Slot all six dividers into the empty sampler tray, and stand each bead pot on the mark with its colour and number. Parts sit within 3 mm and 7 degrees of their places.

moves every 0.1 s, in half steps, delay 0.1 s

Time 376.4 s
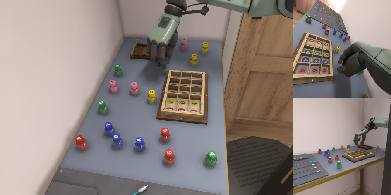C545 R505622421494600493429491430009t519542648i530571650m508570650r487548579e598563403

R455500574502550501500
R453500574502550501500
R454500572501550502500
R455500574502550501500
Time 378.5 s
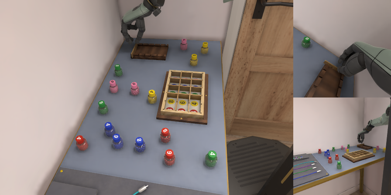C545 R476627468492600501402491520009t519542648i530571650m508571650r487548579e579552418

R504522499
R502520499
R502518499
R500514500
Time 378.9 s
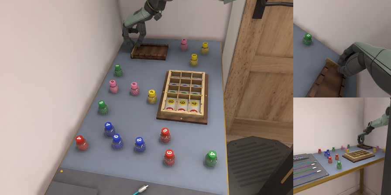C545 R477632468492600501402491520009t519542648i530571650m508571650r487548579e579552418

R500508500
hold
hold
Rt500501500i500499500m500499500
Rt500505500i500495500m500495500
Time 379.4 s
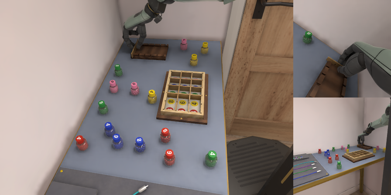C545 R477633468491600501402491520009t519542649i530570650m508570650r487548579e578551419

hold
Rt500504500i500495500m500495500
Ri500495500m500498500
Rt501504499i500498499m500498499
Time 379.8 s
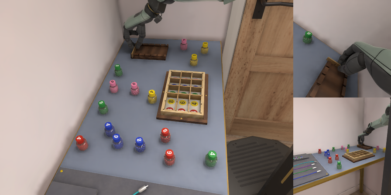C545 R477633468491600501402491520001t519546649i531565650m508566650r487548579e578551419

Rt501511496i499496498m500495497r500500497
Rt502518493i498494497m499492496r500500496
Rt502518493i498492497m499492496
Ri498491497m499491496r500500497
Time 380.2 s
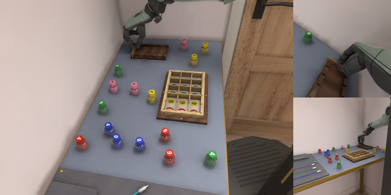C545 R477633468492600501402491520000t519548648i530565650m508565650r487548576e578551419

R500496500r500500497
R500476500r500500497
R503454495500498500500r500501497
R512440476500492500500t502517494r500501497
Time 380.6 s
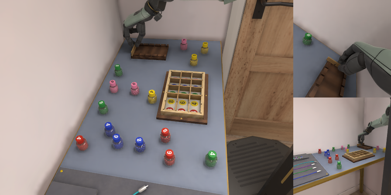C545 R477626467491600501402491519000t519548648i530565650m508565650r487549572e580553417

R524442453500484500500
R535462429500472500500r500501497
R543484412500460500500
R546498403499452498500
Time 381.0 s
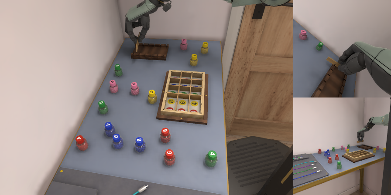C545 R484619453491600501400491500000t519548648i530565650m508565650r487550569e590559409

R546502403498448499500r500502499
R546502403498446499500
R545502405498446499500
R543502406498446499500
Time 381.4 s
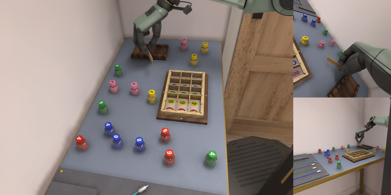C545 R496619429492600497410492456000t519548648i530565650m508565650r487552568e597563403

R543502406498444499500
R544502408498444499500
R546500407498446499500
R545500405498446499500
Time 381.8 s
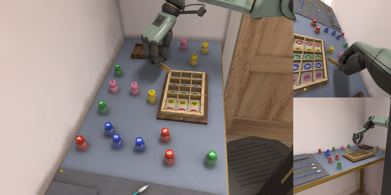C545 R504619411494600495432492427000t519548648i530565650m508565650r487552568e600564399

R546502401498446499500
R546502401498448499500
R546502403498452499500
R544510410498460499500
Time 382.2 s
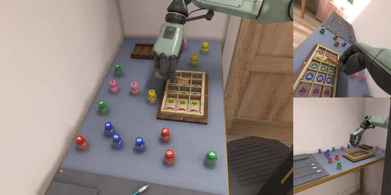C545 R515619390497600493465492407000t519548648i530565650m508565650r487552568e603565394

R538520422498468499500
R525532449498480499500
R512540476
R502528491
